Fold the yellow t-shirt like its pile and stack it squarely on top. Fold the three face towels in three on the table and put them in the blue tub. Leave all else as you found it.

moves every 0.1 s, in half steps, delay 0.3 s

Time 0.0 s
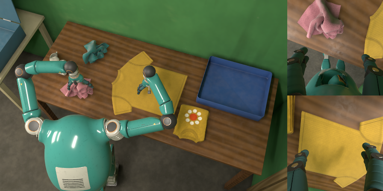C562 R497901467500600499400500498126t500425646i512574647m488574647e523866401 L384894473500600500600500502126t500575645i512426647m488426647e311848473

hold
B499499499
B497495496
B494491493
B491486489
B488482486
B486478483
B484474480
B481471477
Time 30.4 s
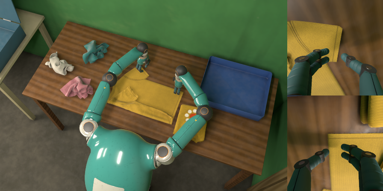C562 R547929486500600500466500406028t500477646i512522646m488522647e575872416 L484928532500600500575500566028t500523645i512478647m488478647e435875476

hold
hold
hold
hold
hold
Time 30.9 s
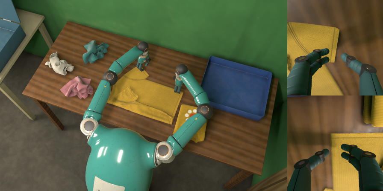C562 R547928486500600500466500406028t500477646i512522646m488522647e575872418 L485927532500600500575500566028t500523645i512478647m488478647e435875477

hold
R502508499 L494508502500502500500
R503516495500502500500 L490516503500504500500
R505520493 L487520503500506500500
R503520495500502500500 L487518503500506500500
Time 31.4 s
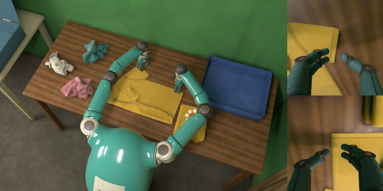C562 R547928487500600500466500406028t500477646i512522646m488522647e575872418 L485927532500600500575500566028t500523645i512478647m488478647e435875477

R505520496 L487518503500506500500
R506520495500502500500 L488518505500506500500
R505520493 L490518503500506500500
R503518495498502501500 L490518503500506500500
L491512502
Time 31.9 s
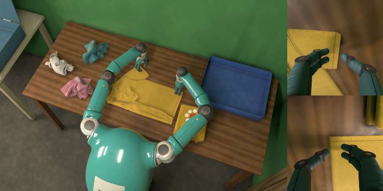C562 R548933485500600500465500406028t500477646i512522646m488522647e577874417 L481932533500600500578500562028t500523645i512478647m488478647e431877479

R500504500500502500500
R500500500
hold
hold
hold
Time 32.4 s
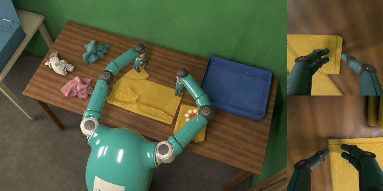C562 R548937484500600500463500407028t500477646i512522646m488522647e578876416 L479935534500600500580500559028t500523645i512478647m488478647e429878480

R499504498 L499504498
R499510498 L497508497
R500514497 L495512497
R500512497 L493512498
R499512498 L493512498
R499512498 L495510497
Lm500499500
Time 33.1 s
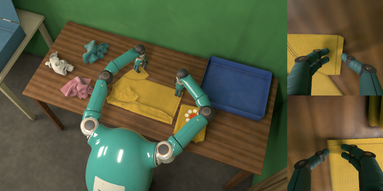C562 R548938484500600500463500407028t500477646i512522646m488522647e578876416 L479937533500600500580500559028t500523645i512478647m488478647e427879480

hold
Lm500497501
Ri500501501 Li500498501
Rt500502500i500498501m500498500 Lm500498501
R499504498t500506498i500497499m500496499 L497508500t500494498i500503499m500503499
R497506497t500513496i500492498m500491498 L496508498t500487496i500508498m500508498
R499504496t500520492i500486495m500485495 L495508497t500480492i500514495m500514495
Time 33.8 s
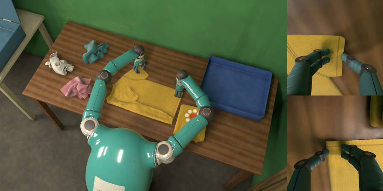C562 R548940483500600500463500407028t500477646i512521646m488522646e579877416 L478938533500600500580500560026t500523645i512479646m488480646e425879481

R499504496t500521490i500484494m500484494 L495506497t500480491i500516495m500516495
R499502496t500516492i500486495m500486495 L496504498t500485493i500514495m500513495
R499500496t500509496m500490497 L496500498t500490496i500510497m500510497
R499498496t500509497i500492498 L495500497m500510497
R499500496t500510496i500491497 L495502497t500490496i500509497m500510497
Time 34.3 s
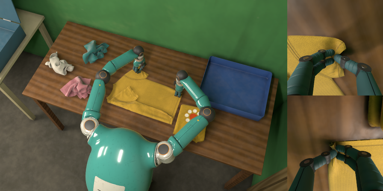C562 R548940482500600500463500407000t500496639i512508642m488508642e579877415 L476939532500600500580500560000t500505639i512492642m488492642e423879481

R499500496t500511495i500490497m500490496 L496502498t500489495i500510496m500511496
R499500496t500512495i500489496m500489496 L496502498t500488495
L497502497i500511496m500512495
Rm500488495 Lt500487494
Rt500511495i500490496m500489496
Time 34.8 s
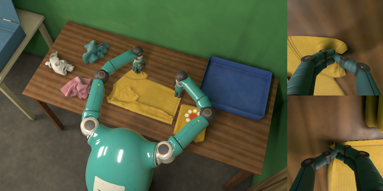C562 R547940481500600500463500407000t500496640i512507643m488507643e580877414 L475938532500600500580500560000t500505640i512493643m488493644e421878481

Rt500512494i500489495m500488495 Li500512495m500513495
Rt500513493i500487495m500487495 Lt500486493
R499502498t500514492i500486494m500486494 Lm500514494
Li500513494
R500502500t500515492 Lt500485492
Rm500486494
hold
Rm500485493
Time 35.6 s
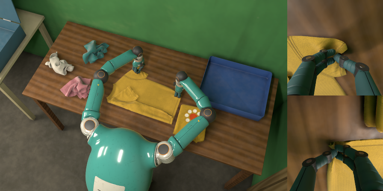C562 R547940481500600500463500407000t500497642i512507645m488506645e580877414 L475938531500600500580500560000t500505642i512493644m488493645e421878481

Ri500486493
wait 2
R500496500 L499490498
R500488500 L499474496
R500484500t500516491 L499464496m500515493
R499484498 L498462494i500514494
R499486496 L495462488500494500500
R499486496 L494464481500486500500
R497486497 L492464478500482500500
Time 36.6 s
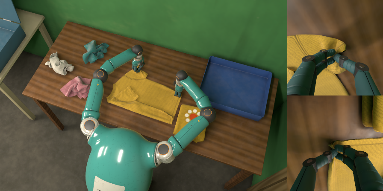C562 R547938481500600500463500407000t500497642i512507645m488506645e580876414 L475933530500600500580500560000t500505642i512493644m488493645e420876481

R496486495 L492464478500482500500t500484491
R498486494 L492464478498482501500i500514493
R498486494 L491464477498484501500
R496488493 L487468469500482500500
R495492488 L483474462500480500500
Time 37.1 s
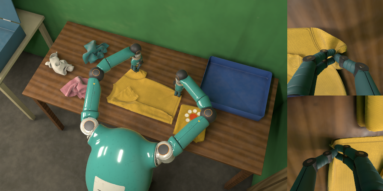C562 R547933479500600500463500407000t500497642i512507645m488506645e580874413 L473922525500600500571500571000t500505642i512494645m488494645e414869480

R495492485 L482476457500480500500
R497492487 L482476457500480500500
R497492487 L483476459500480500500
R495492485 L482480457497480500500e468480490
R494496487 L482486455497480500500e467480489
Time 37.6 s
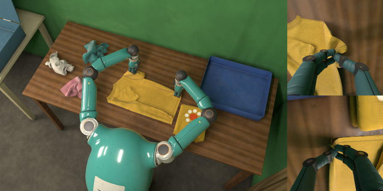C562 R546931477500600500463500407000t500497642i512507645m488506645e581873412 L469915516500600501558500581000t500505642i512494645m488494645e407864479

R493498485 L480494452500478500500
R493500485 L481500450500478500500
R494500484 L481500450500478500500
R494500484e505494490 L481500450498478501500
R494500484e503492492 L480502452498478501500m500515493
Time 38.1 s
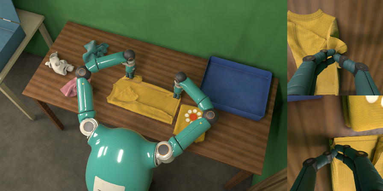C562 R544930473500600500463500407000t500497642i512507645m488506645e582872409 L464912503500600500541500591000t500505642i512494645m488494645e397859477

R494504487 L482510455500480500500
R495508488 L483520459499480498500
R497508490 L483526462499478498500
R497508490 L483528462498478501500
R495508488 L485526460498478501500
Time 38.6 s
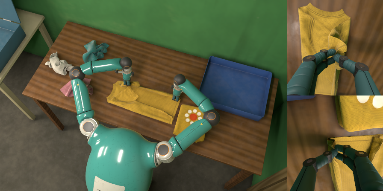C562 R542930469500600500463500407000t500497642i512507645m488506645e584871407 L459913490500600501523499597000t500505642i512494645m488494645e389857474

R495508488 L485526463500478500500
R497508490 L487528469500480500500
R496510493 L489530478500482500500
R498510494 L493532482500484500500e493500498
R498510494 L493534482500484500500
